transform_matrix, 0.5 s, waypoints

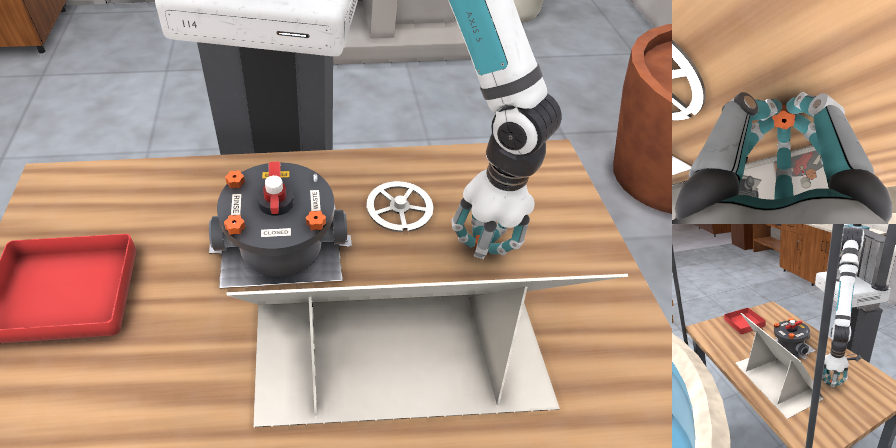R 374 498 25, 0 -1 -100, 91 41 0, 21, tips 0 -18 146, 18 -6 146, 11 15 146, -11 15 146, -18 -6 146. Camera 969 345 724, -64 -11 -76, -17 99 1
matrix: -0.406 0.914 -0.001 0.374 0.914 0.406 -0.008 0.498 -0.007 -0.005 -1.000 0.025; gripper: 0.021; thumb: 0.000 -0.018 0.146; index: 0.018 -0.006 0.146; middle: 0.011 0.015 0.146; ring: -0.011 0.015 0.146; little: -0.018 -0.006 0.146

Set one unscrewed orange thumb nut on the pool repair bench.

matrix: -0.386 0.923 -0.001 0.374 0.923 0.386 0.004 0.498 0.004 0.000 -1.000 0.017; gripper: 0.023; thumb: 0.000 -0.019 0.146; index: 0.018 -0.007 0.146; middle: 0.012 0.015 0.146; ring: -0.011 0.016 0.146; little: -0.019 -0.006 0.146
